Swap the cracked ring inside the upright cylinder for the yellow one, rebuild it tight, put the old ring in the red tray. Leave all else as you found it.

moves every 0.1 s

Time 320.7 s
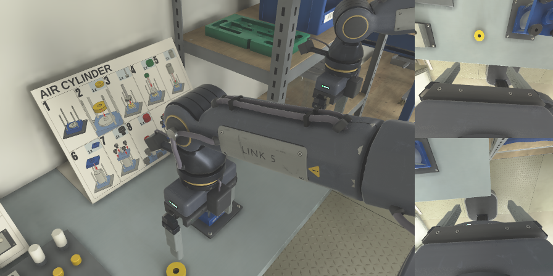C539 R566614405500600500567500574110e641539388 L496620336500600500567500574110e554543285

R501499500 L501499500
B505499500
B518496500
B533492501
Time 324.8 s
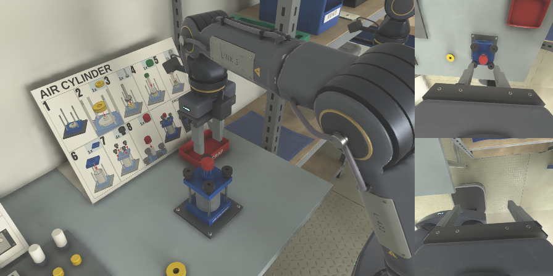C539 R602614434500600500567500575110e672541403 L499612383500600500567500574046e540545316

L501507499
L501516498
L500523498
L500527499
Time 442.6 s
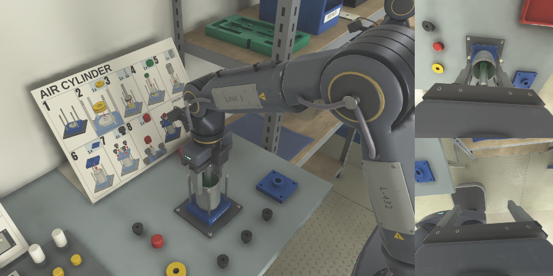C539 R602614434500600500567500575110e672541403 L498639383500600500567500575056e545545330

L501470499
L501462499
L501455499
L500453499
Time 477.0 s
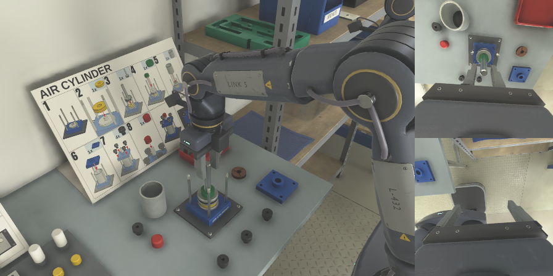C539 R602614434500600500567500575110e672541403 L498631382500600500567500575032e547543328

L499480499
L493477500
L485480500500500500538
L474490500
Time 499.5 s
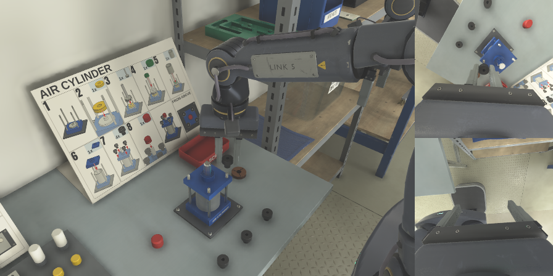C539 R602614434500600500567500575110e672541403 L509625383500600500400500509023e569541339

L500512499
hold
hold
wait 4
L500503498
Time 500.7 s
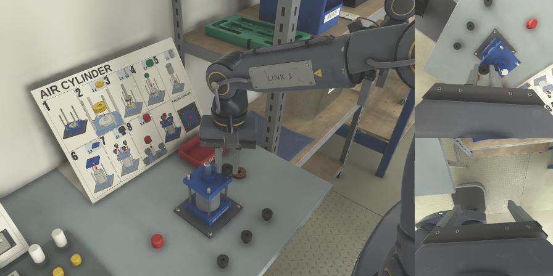C539 R602614434500600500567500575110e672541403 L509631383500600500400500509023e568542341

hold
hold
L500500499501524500500
L500500499500548500500
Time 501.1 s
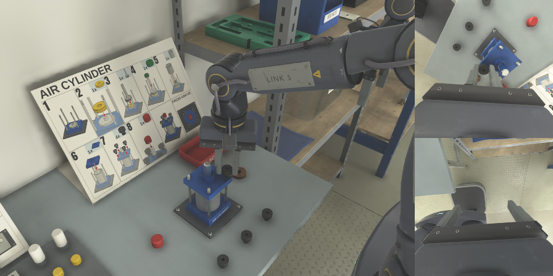C539 R602614434500600500567500575110e672541403 L509631383500600500402500522023e567542340

L500500499500558501500
L500500499501558500500
L501500499500558500500
L501500499500560500500
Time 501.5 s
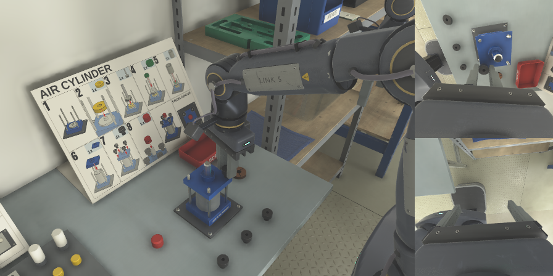C539 R602614434500600500567500575110e672541403 L509631383500600500452500588023e560541333

L501500499500559500500
L501500499500559500500e489501490
L501500499500560500500
L501500499500560500500
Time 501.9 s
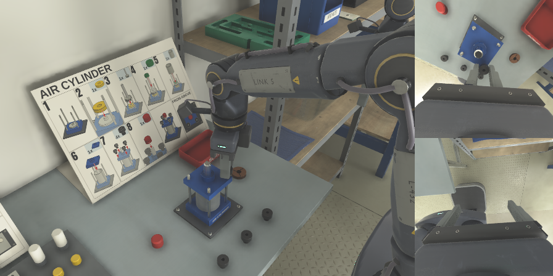C539 R602614434500600500567500575110e672541403 L509631383500600500537500593023e555541328

L501500498500558500500
L501500498500559500500
L501500498500559500500
L501500498500559500500
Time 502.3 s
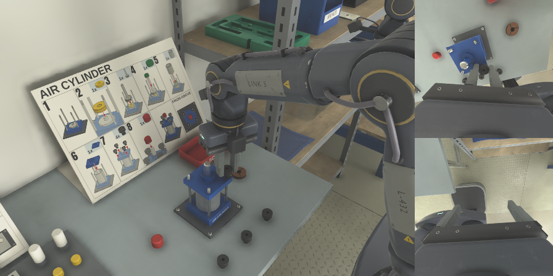C539 R602614434500600500567500575110e672541403 L509631383500600501595500533023e550541323

L501500498500559501500
L501500498500560501500
L500500498500560501500e493502496
L500500498500559501500
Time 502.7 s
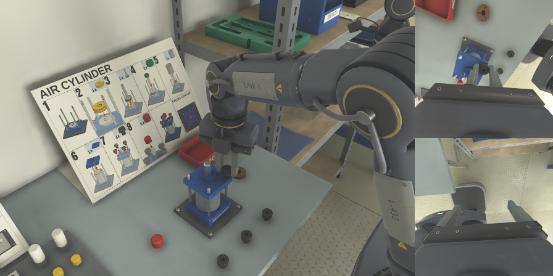C539 R602614434500600500567500575110e672541403 L509631383500600501586500449023e546542321

L500500498500559501500
L500500498500559501500
L500500498500558501500
L500501499500554501514
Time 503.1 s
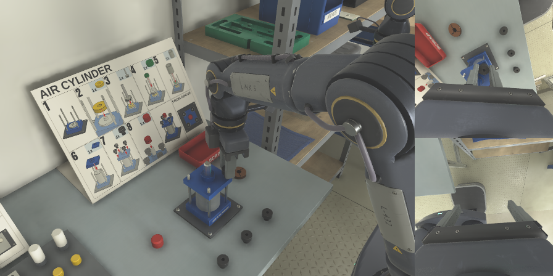C539 R602614434500600500567500575110e672541403 L509631383500600500517500401023e542544318

L500501499500535500507
L500501499500514500500
hold
L501499499500496500500
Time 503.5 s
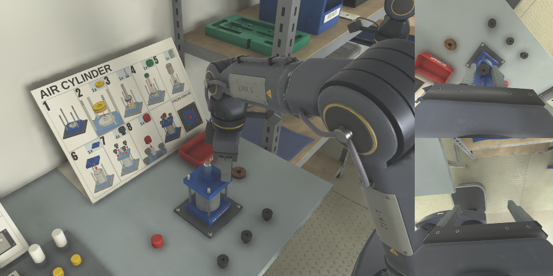C539 R602614434500600500567500575110e672541403 L509632383500600500485500401030e541544317

L501499499500475500500
L500499500500454500500
L500499500500442500500
L501499499500441500500e511496507
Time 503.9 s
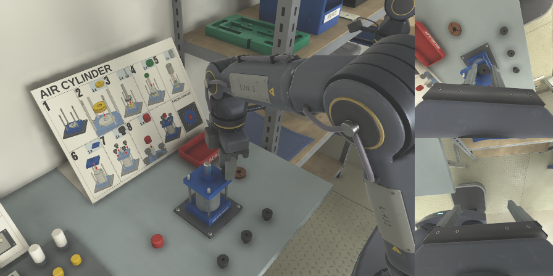C539 R602614434500600500567500575110e672541403 L509632383500600500539500408030e543543319

L501499499500440500500
L501499499500440500500
L500500499500441500500
L500500499500441500500
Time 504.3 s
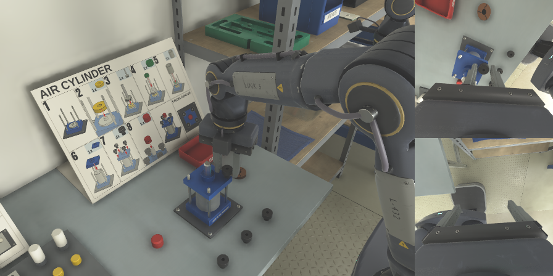C539 R602614434500600500567500575110e672541403 L509632383500600500595500470030e547542322

L500499499500440500500
L501499500500441500500
L501500500500441500500
L501500499500440500500e512498511
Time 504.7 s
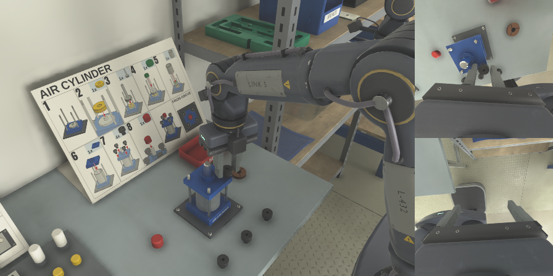C539 R602614434500600500567500575110e672541403 L509632383500600500584500554030e551541325

L500499499500441500500
L500499499500441500500
L500499499501442500500
L501499499501441500500
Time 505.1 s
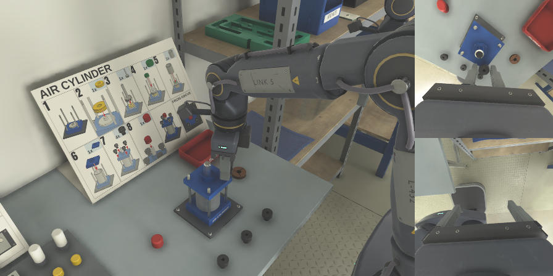C539 R602614434500600500567500575110e672541403 L509632383500600500513500599030e556541329

L501500499500442500500e515500515
L501500499500440500500
L500499500500440500500
L500499499500440500500
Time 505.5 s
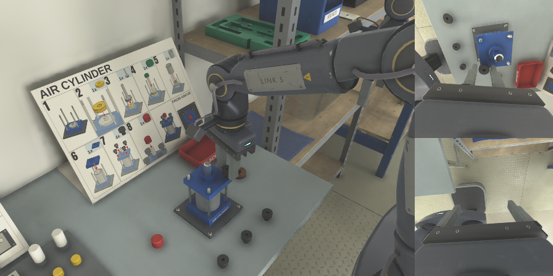C539 R602614434500600500567500575110e672541403 L509632383500600500433500574030e562541335

L500499499500441500500
L501499499501445500470
L501499499501465500500
L501500499500486500500
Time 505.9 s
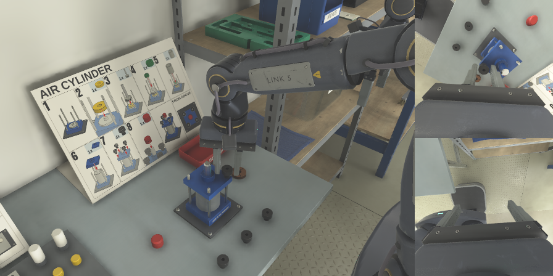C539 R602614434500600500567500575110e672541403 L509631383500600500401500511025e568542341

L500500499
L500500499500504500500
L500500499500524500500
L500500499500546500500
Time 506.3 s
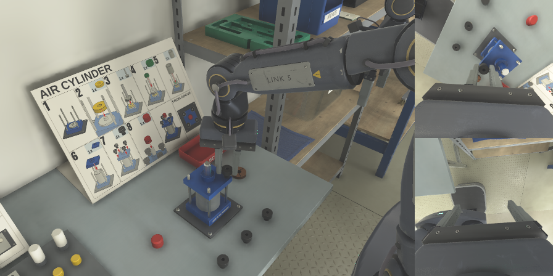C539 R602614434500600500567500575110e672541403 L509631383500600500402500522023e567542340

L500500499500558500500
L500500499500559500500
L500500499500559500500
L500500499500559500500e488500489
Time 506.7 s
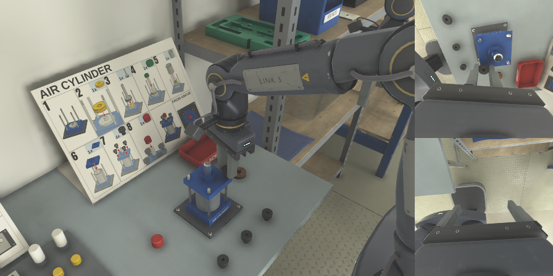C539 R602614434500600500567500575110e672541403 L509631383500600500453500588023e560541332

L500500499500559500500
L500500499500559500500
L500500499500558500500
L500500499500559501500
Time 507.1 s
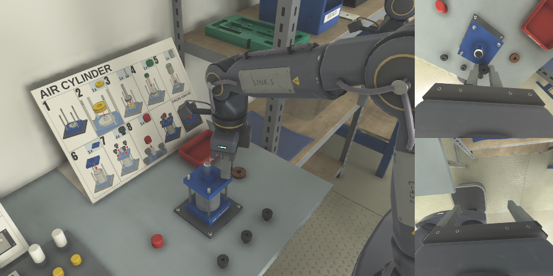C539 R602614434500600500567500575110e672541403 L509631383500600500536500593023e554541328

L500500499500560501500
L500500499500560501500
L500500499500560500500
L500501499500560500500
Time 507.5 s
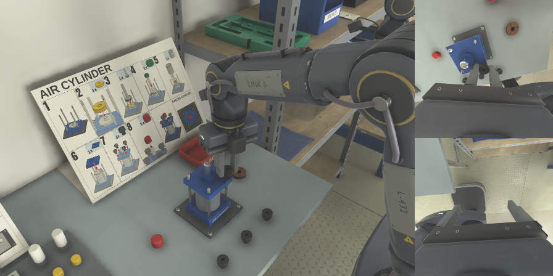C539 R602614434500600500567500575110e672541403 L509631383500600500595500532023e549542324

L500501499500558501500
L501501499500559501500
L501501499500560501500e494502495
L501501499500560500500
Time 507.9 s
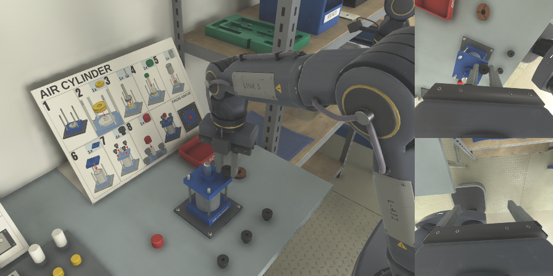C539 R602614434500600500567500575110e672541403 L509631383500600500586500449023e546543321

L501501499500559500500
L501501499500560500500
L501501499500559500500
L501501499500555500500
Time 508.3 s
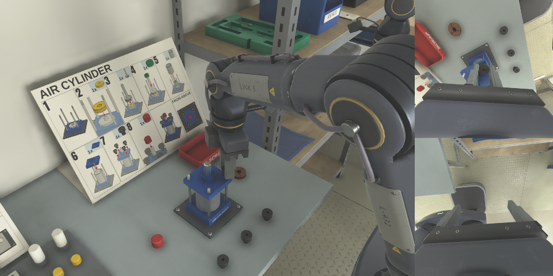C539 R602614434500600500567500575110e672541403 L509631383500600500518500402023e542544318

L501501499500536500500
hold
hold
hold
L501501499500500500514
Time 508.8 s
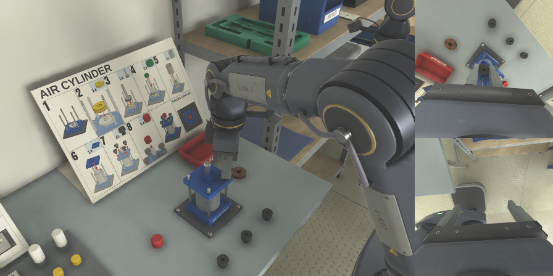C539 R602614434500600500567500575110e672541403 L509631383500600500486500401023e541544317

L501501499500500500507
hold
hold
hold
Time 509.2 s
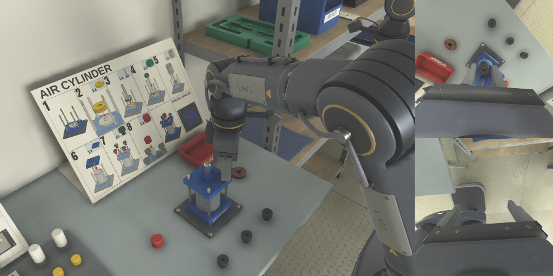C539 R602614434500600500567500575110e672541403 L509632383500600500485500401036e541544317

L501499499
hold
hold
L500499499501487500500
L500499499501464500500
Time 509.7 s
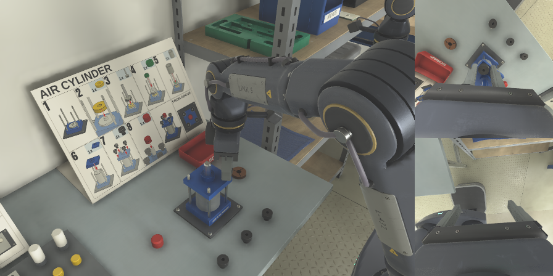C539 R602614434500600500567500575110e672541403 L509632383500600500492500400030e541544317

L501500499500447500500
L501500500500441500500e510496509
L501500500500440500500
L501499499500441500500
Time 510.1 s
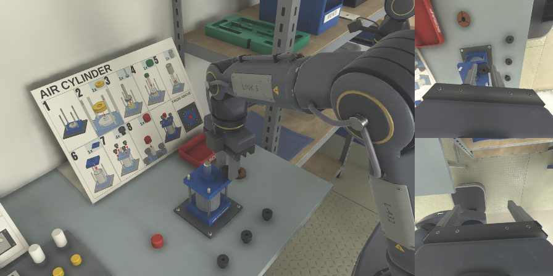C539 R602614434500600500567500575110e672541403 L509632383500600501567501426030e545543320

L500499499500441500500
L500499499500441500500
L501499499500442499500
L501500499500441499500
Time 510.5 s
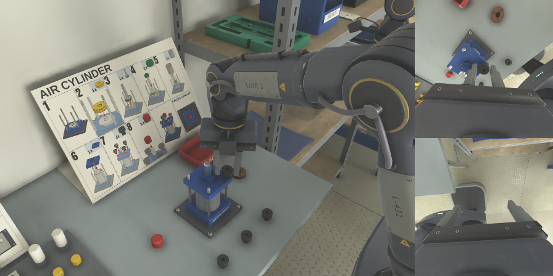C539 R602614434500600500567500575110e672541403 L509632383500600500600500502030e548542322

L501500500500440500500
L500499500500440500500e513498511
L500499499500440500500
L500499499500440500500
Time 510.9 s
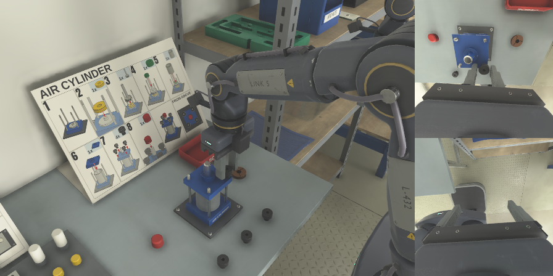C539 R602614434500600500567500575110e672541403 L509632383500600500563500578030e553541327

L501500499500440500500
L501499499500441500500
L501499499500441500500
L500500499501442500500
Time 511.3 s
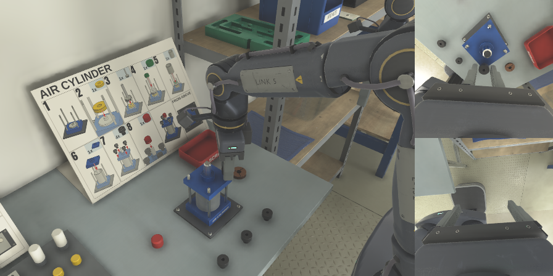C539 R602614434500600500567500575110e672541403 L509632383500600500481500598030e558541331

L500500499501441500500e516501515
L501499499500441500500
L501499500500441500500
L500499500500440500500
